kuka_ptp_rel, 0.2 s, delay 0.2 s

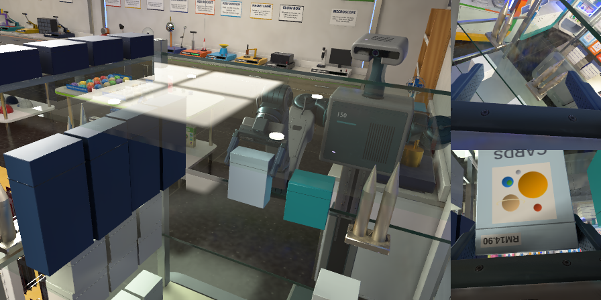R joints 65 -4 95 -4 -112 0, 750 -211 100, 74 0 -67, 0 100 0, 110. L joints 35 103 100 -113 67 65, 504 695 274, 81 47 -36, 59 -69 42, 110. Torso joints 937. Camera 1505 61 486, -84 -38 -40, -43 90 5

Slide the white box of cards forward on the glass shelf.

R: PTP_REL {A1 -2.47, A2 -0.68, A3 8.14, A4 -0.82, A5 -0.42, A6 -0.87}
L: PTP_REL {A1 0.06, A2 -0.04, A3 0.02, A4 -0.03, A5 0.06, A6 -0.02}
